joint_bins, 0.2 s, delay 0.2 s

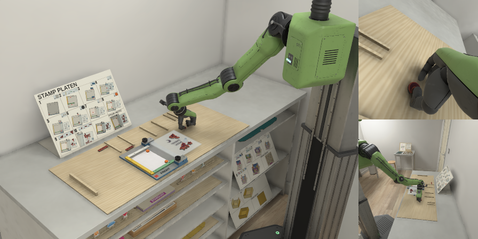R joints 21 27 44 -96 139, 351 -490 6, 0 -3 -100, -91 -42 1, 7, tips 17 31 106, 18 63 108, 6 44 71, -10 41 64. Torso joints 853. Base. Camera 986 1203 1067, -29 -82 -49, -95 32 2

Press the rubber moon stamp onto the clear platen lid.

121 130 149 115 130 19 128 128 128 128 128 128 128 128 128 128 128 128 128 128 128 128
